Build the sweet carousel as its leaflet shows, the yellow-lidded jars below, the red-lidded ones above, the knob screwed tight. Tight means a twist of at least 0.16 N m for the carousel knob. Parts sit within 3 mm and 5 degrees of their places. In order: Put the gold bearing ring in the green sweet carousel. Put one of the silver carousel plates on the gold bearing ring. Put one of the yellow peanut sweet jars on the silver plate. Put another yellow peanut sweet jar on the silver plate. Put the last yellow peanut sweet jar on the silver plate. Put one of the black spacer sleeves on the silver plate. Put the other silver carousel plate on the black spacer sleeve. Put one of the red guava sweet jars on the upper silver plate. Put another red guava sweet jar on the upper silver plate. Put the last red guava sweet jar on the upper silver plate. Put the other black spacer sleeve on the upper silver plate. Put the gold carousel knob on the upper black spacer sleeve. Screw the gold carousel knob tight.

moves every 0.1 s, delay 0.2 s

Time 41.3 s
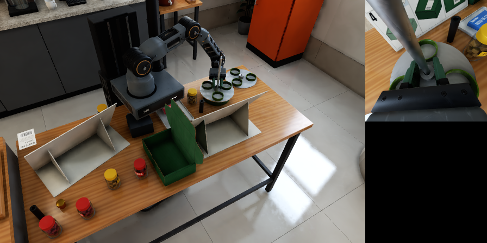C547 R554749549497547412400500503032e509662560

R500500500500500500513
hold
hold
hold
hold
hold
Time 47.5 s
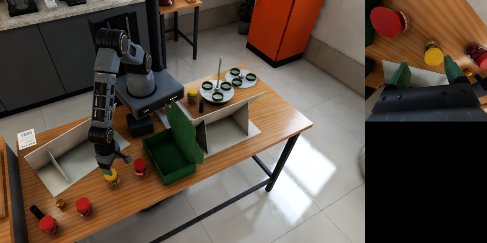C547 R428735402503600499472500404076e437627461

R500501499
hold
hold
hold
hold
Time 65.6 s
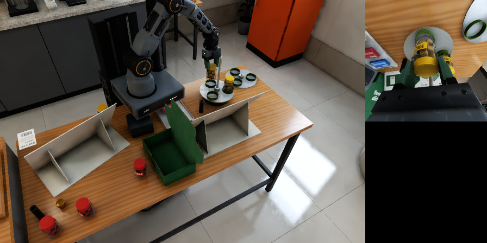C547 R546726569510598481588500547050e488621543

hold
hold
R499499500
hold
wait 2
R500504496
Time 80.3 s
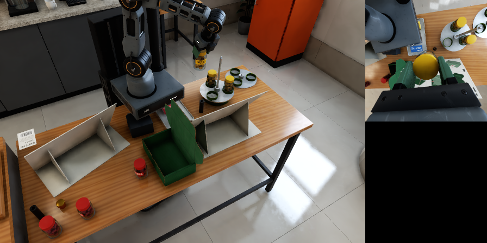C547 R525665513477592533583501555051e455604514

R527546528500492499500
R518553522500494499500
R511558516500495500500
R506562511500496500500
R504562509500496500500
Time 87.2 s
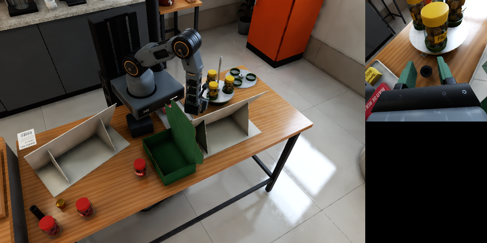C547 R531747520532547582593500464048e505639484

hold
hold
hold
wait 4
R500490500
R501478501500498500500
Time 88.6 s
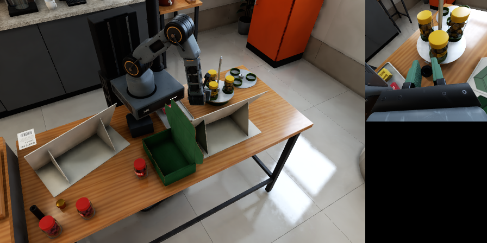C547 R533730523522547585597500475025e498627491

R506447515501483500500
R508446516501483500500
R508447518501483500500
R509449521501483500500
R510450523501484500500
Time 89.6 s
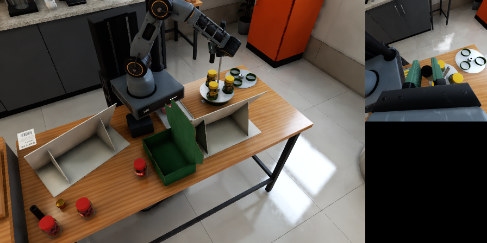C547 R541674545470548583594500534025e481611511

hold
R500500500
hold
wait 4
R508500505
R517500510
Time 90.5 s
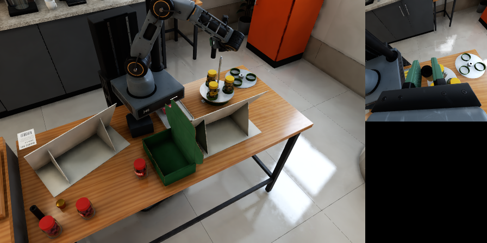C547 R542671547467547582593500538025e482611513

R522500513
R523500513
R518502510
R512504508
R506506504501500500500
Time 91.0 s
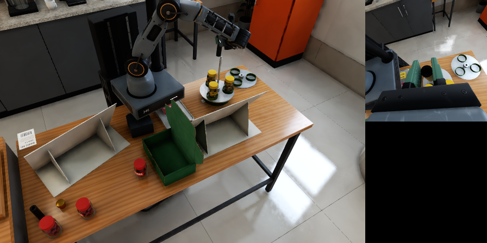C547 R551671553466547582592500538025e489615514

R502508501
R501510500
R500511500
R500510500
R499509499
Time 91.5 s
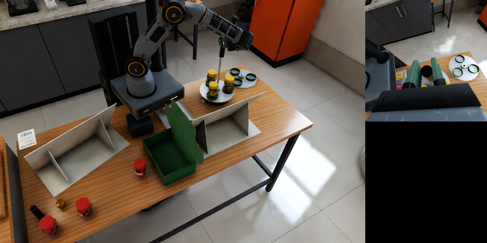C547 R554675555466546582592500538025e493618515

R499506499
hold
hold
hold
R500506500
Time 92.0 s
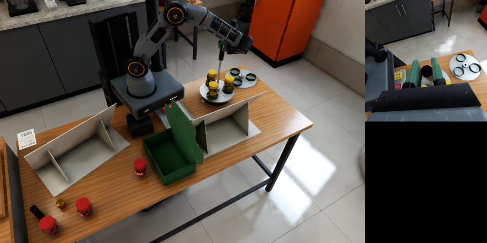C547 R554679555466546582592500538025e494619515

R500514500
R501525500
R501534500
R501540500
R501541500
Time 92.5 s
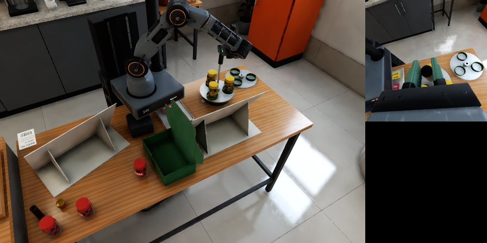C547 R554687555466546582592500538025e497621515

R501542500
R501543500
R502543500
R502542500
R501536500
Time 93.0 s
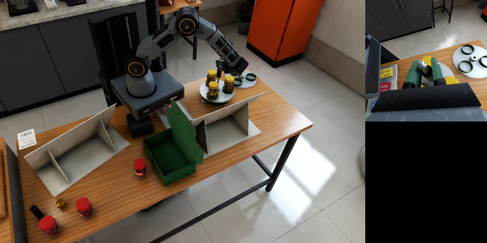C547 R554711555466546582592500538025e506630515

R501528500
R501520500
R501513500
R501506500
R501502501
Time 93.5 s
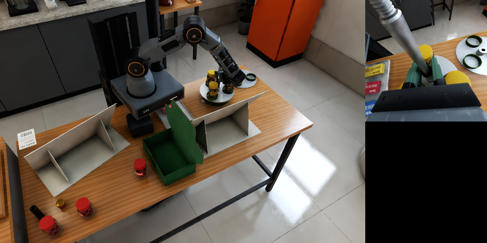C547 R554727555466546582592500538025e514640515

hold
hold
R501500500500500500511
hold
hold
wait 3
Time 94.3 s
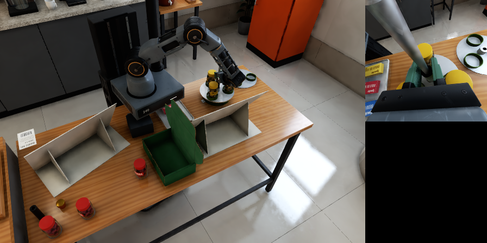C547 R554728555466546582592500538026e515641515

R501498499
R504493493
R506486485500500500510
R507479480500499500500
R508475480499497500500
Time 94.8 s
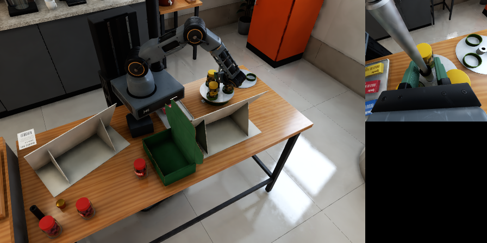C547 R554728554466546582592500538036e514641514

R509469485497491499500
R508465492495484497500
R508472499491475494500
R510484505489469491500
R511495509489468489500
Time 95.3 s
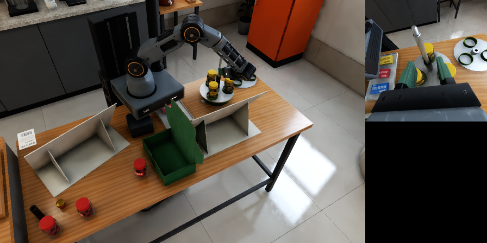C547 R559714545459550577588500547046e512637512

R511501511489467487500
R512506512491467485500
R513509514493467483500
R513510515495468482500
R513510515497468482500
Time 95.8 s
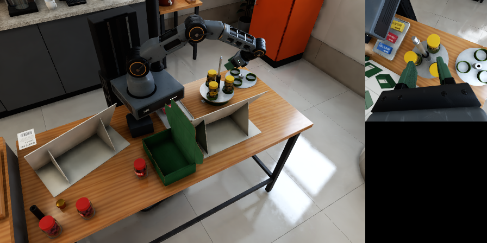C547 R565708549440575528541500591046e516644525

R514510515499467483500
R515510516501466484500
R515511517503466487500
R514512518504465490500
R513514518504464493500
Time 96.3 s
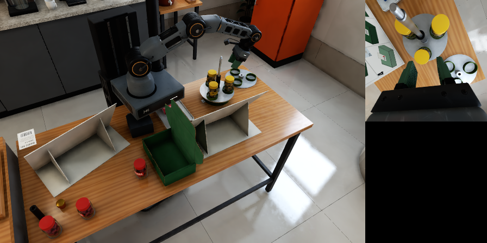C547 R572714557460591494485500599046e514645537

R512514518503463497500
R512515517500463500500
R512516516497463502500
R510517515494464503500
R510517514491465503500
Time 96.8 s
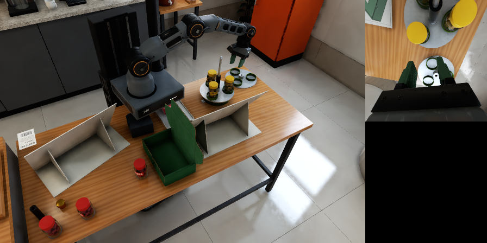C547 R580722568483596478420500560046e514652545

R510517513489465502500
R511518512487465501500
R511517513486465499500
R511517514486466497500
R512517514487466495500
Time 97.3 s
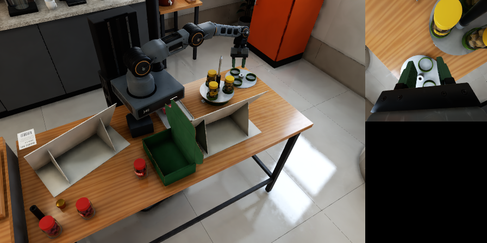C547 R586731576502589455400500496046e514669556

R513517514488465494500
R512516516489465492500
R512515517490465490500
R511515516492467489500
R510514516494470490500
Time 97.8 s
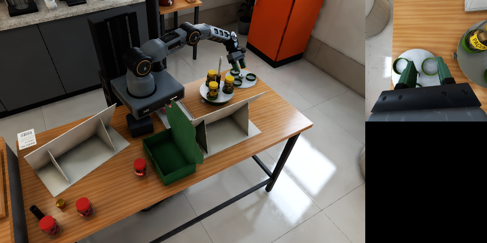C547 R593741584544574449424500435046e509669563

R508513515495473491500
R507512514497475491500
R506510512499478491500
R505509510500481492500
R504508509500484494500
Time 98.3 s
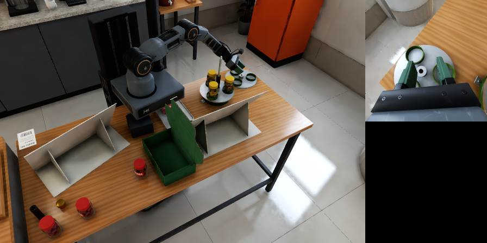C547 R598748592576558472466499406046e508667564

R503506507500487495500
R501503504500492497500
hold
R500500500
hold
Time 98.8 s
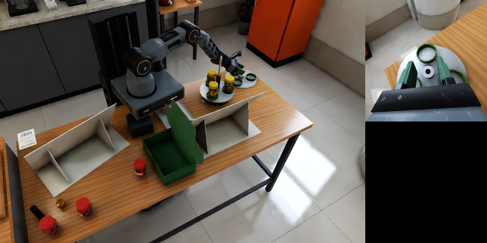C547 R601752597588547498497500400046e509668562

hold
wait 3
R503508499500501500500
R506517499
R505518500
R502513500
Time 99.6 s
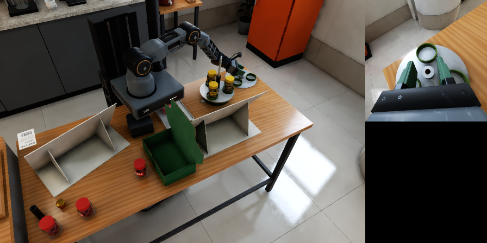C547 R601755597588547497497500400046e509669563

R500507500
hold
hold
R499499500500500500460
R499500500500500500460
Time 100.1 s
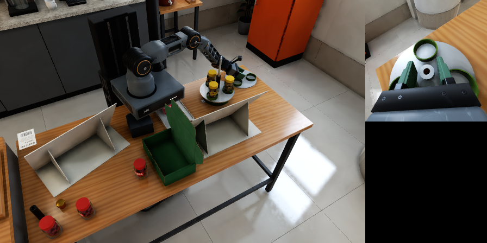C547 R602760597588547497497500400046e510676563

R500500500500500500460
hold
R500500500500500500460
hold
hold
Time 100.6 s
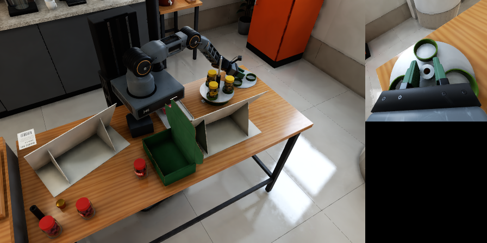C547 R602760597588547497497500400032e510676563

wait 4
R500488500
R500475499
R500457496501502500500
R499445490500503500500
R498440482500505500500
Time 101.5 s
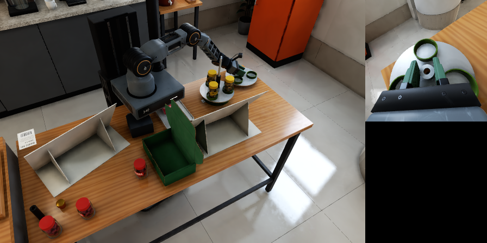C547 R602755597588547497497500400032e510671562

R497442474500507499500
R496445467500509499500
R495448463500510500500
R494450459500511500500
R493452456500511499500
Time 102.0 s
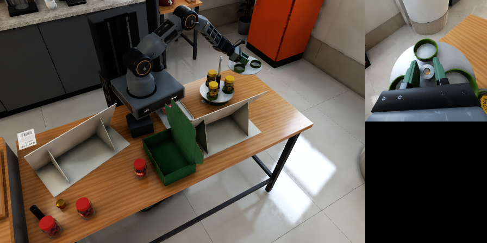C547 R600722584587548486484500401032e505645555

R492455454500511499500
R490457452500511499500
R487459450499512500500
R484461449499512500500
R482465449500511499500
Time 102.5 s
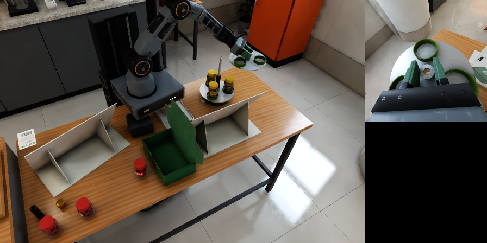C547 R596698559582547469465500406032e495626543

R481468447500512499500
R479471448500511500500
R479475451500510500500
R483481462499508500500
R489488475499506500500
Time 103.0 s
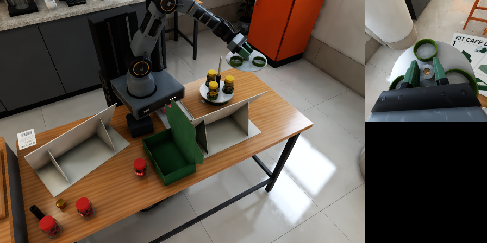C547 R586681531574548453447500416032e482613530

R495494488
R498497496
hold
hold
B500500501
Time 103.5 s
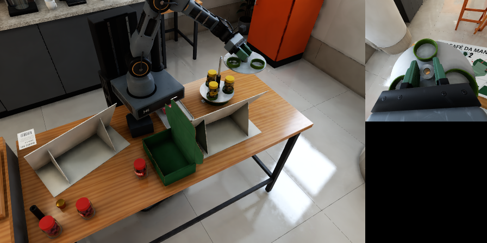C547 R581677521571548448441500419032e476610525

B496500509
B490500525
B483499543
R498498503 B478499556
B475499562
R499499501 B474498564
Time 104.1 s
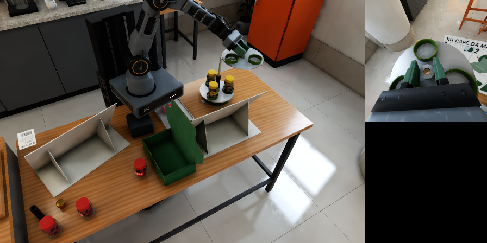C547 R579677535574548453447500415032e474610531

B475498562
B478499553
B483499540
R501499497 B490500525
hold
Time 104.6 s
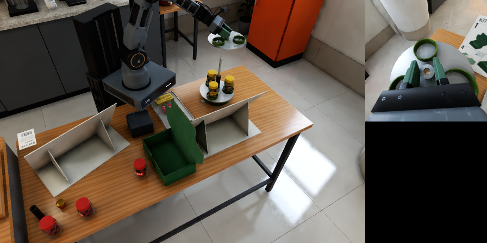C547 R566677575583547470466500406032e463610549

R502499497
hold
hold
hold
hold
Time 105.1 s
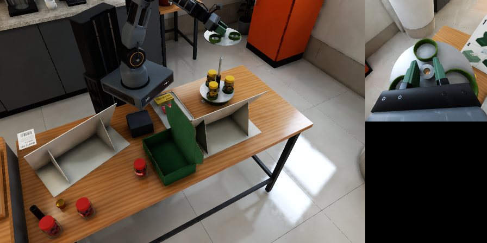C547 R561677584584548475472500404032e461610552

hold
R499499500
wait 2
R496503501500496500500
R492507502500492500500
R487512502500488500500
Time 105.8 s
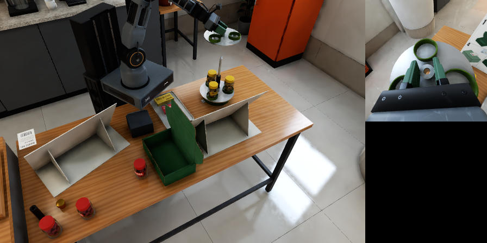C547 R561677584584547475472500404032e461610552

R484515503500485500500
R486512503500487500500
R490509502500491500500
R495505501
hold
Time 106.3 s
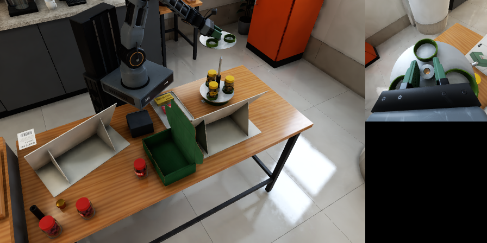C547 R555683586588547494494500400032e457608548

R499499500500500501500
hold
hold
R500499500500500499500
hold
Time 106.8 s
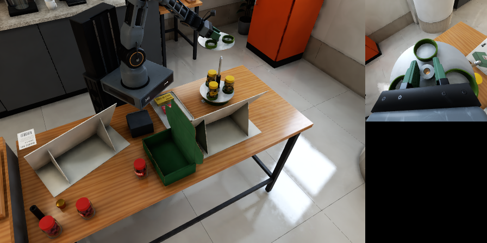C547 R553684587588548498498500400032e456607548

hold
hold
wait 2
R501499490
R502499478
R503498467
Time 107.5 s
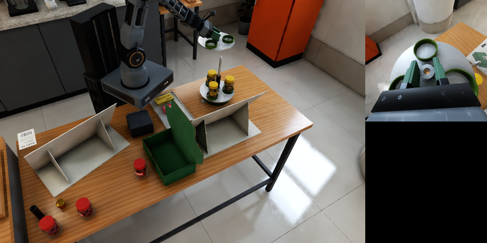C547 R553684587588547498498500400032e456607548

R503498459
R504499456
R504500457
R503500462500501500500
R502500468
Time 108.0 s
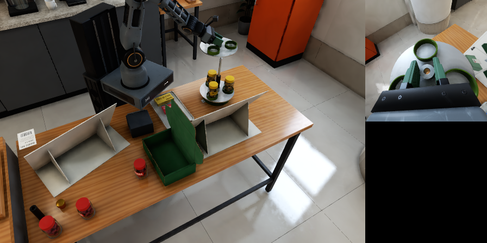C547 R556684568588547498498500400032e453606541

R502501477
R501503485
R500506492
R500508497
R500510499
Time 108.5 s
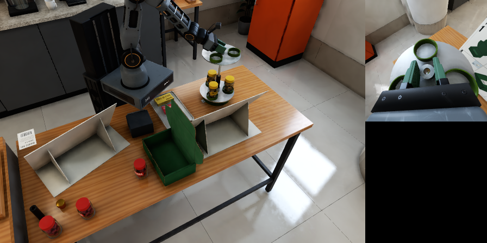C547 R557685553588547498497500400032e452605538

R500510500
R499509500
R499508500
R499505500
R500502499500500501500
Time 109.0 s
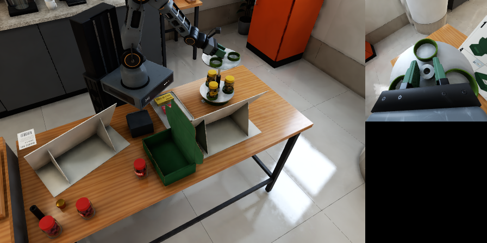C547 R558691552588547497497500400032e456606538

hold
hold
R500504500
R500512500
R500523500
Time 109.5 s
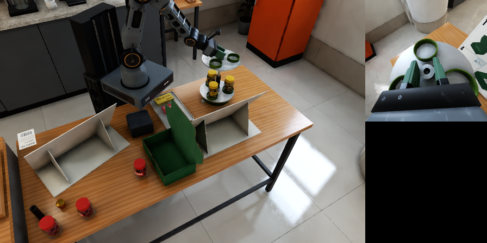C547 R558693552588548498497500400032e458606539

R500530499
R500536499
R500538499
R500533499
R500524499
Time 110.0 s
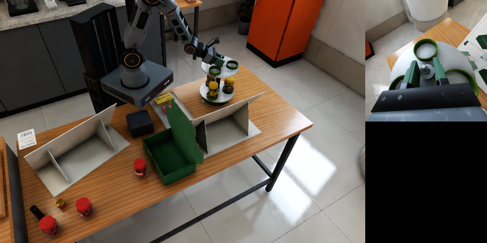C547 R558706552588548498497500400032e469611542

R500517499
R500511499
R500505499
hold
hold
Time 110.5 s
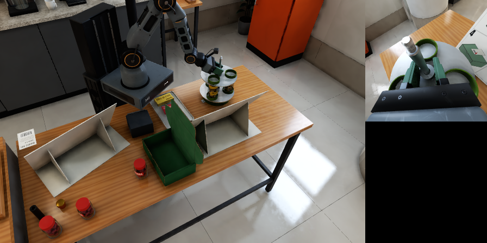C547 R558720552588548498497500400032e481618545

R500501500500500500513
hold
hold
hold
hold
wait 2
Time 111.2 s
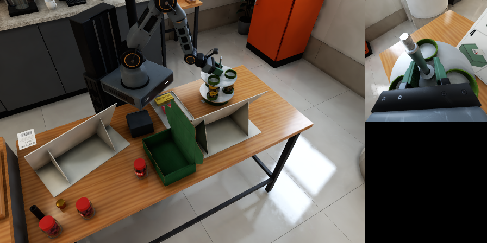C547 R558720552588547497497500400039e481618545

hold
R496497500
R488490500
R482482500500501500531
R480475500500503501500
R485469499500505501500
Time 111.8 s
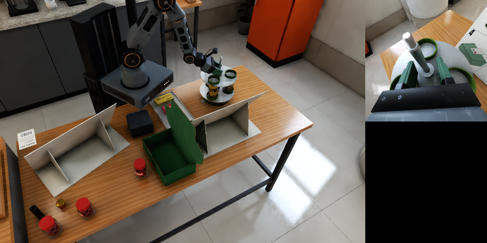C547 R557719552588547497497500400045e479616544

R493465498500508501500
R499464498500510502500
R501466499500510502500
R500468498500510502500
R499471496500510502500
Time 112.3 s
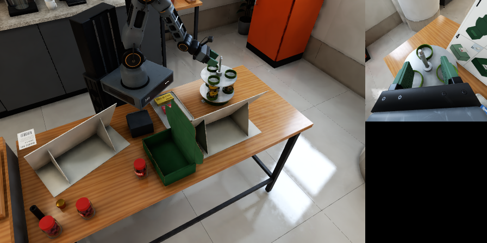C547 R549701551586549487485500401066e459607541

R498472495500511502500
R497473494501513502500
R495472490501516502500
R492471486501520503500
R487473480502525504500
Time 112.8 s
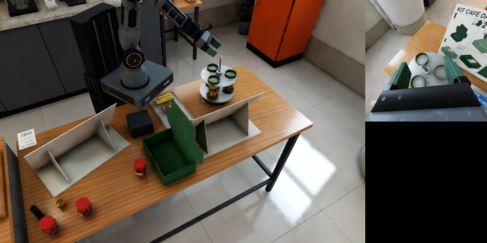C547 R548684549580553470465500406076e448604538

R482477472503532505500
R477485466504536505500
R474494463505538504500
R472501461505538503500
R471505461506538503500
